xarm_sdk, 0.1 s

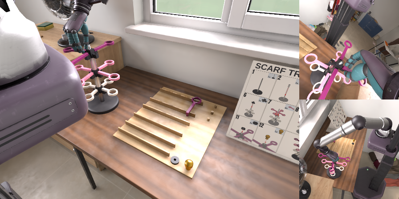R 362 382 281, 0 -2 -100, -95 -31 1, 13, tips 15 31 125, 24 59 126, 7 60 126, -10 43 56, -22 42 51. Base. Camera 51 -325 563, 55 57 -61, 70 -71 -3
arm.set_servo_cartesian([362.5, 382.3, 281.1, 179.6, -1.3, -72.2])
arm.set_gripper_position(117)
arm.move_thumb(15.4, 31.4, 124.9)
arm.move_index(24.4, 59.4, 125.8)
arm.move_middle(6.9, 59.8, 125.6)
arm.move_ring(-10.4, 43.0, 55.6)
arm.move_little(-22.1, 41.6, 50.8)
base.move(0.0, 0.0, 0.0)

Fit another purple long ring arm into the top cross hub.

arm.set_servo_cartesian([361.9, 382.9, 288.8, 179.6, -1.3, -72.2])
arm.set_gripper_position(220)
arm.move_thumb(15.4, 25.9, 124.1)
arm.move_index(24.3, 66.4, 124.8)
arm.move_middle(7.1, 65.8, 124.8)
arm.move_ring(-9.9, 40.4, 60.2)
arm.move_little(-21.1, 39.0, 54.8)
base.move(0.0, 0.1, 0.0)
